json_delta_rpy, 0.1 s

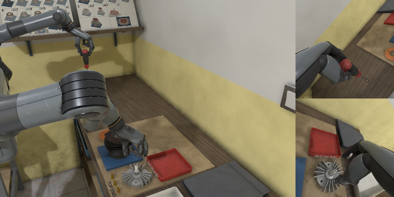R 515 -154 138, -1 0 -100, 80 -60 -1, 43, tips 17 10 125, 27 86 127, 6 54 110, -13 40 66. L 499 447 398, 0 0 -100, -94 34 0, 20, tips 16 -28 124, 25 -67 125, 6 -60 123, -14 -43 57. Base. Camera 223 -862 738, 40 81 -43, 89 -45 -2

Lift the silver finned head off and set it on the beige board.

{"right": {"grip": 0.72, "thumb": {"thumb_x": 0.0, "thumb_y": -1.7, "thumb_z": 0.0}, "index": {"index_x": 0.9, "index_y": 4.5, "index_z": -1.2}, "middle": {"middle_x": 0.0, "middle_y": 0.8, "middle_z": -5.5}}, "left": {"grip": 0.05}}
